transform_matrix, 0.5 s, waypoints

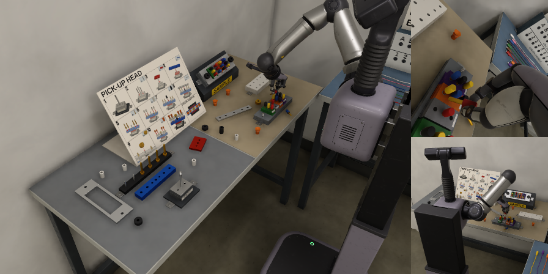R 403 -251 959, 1 -1 -100, -30 -95 1, 1, tips 13 29 105, 14 50 106, 6 37 57, -8 35 50. Base. Camera -48 1015 1833, 40 -64 -65, -85 -53 0
matrix: 0.954 -0.301 0.010 0.403 -0.301 -0.954 -0.008 -0.251 0.012 0.005 -1.000 0.959; gripper: 0.001; thumb: 0.013 0.029 0.105; index: 0.014 0.050 0.106; middle: 0.006 0.037 0.057; ring: -0.008 0.035 0.050
base: 0.000 0.000 0.000

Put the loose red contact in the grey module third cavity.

matrix: 0.907 -0.189 -0.376 0.414 -0.173 -0.982 0.075 -0.249 -0.384 -0.003 -0.924 0.958; gripper: 0.000; thumb: 0.014 0.034 0.104; index: 0.014 0.045 0.104
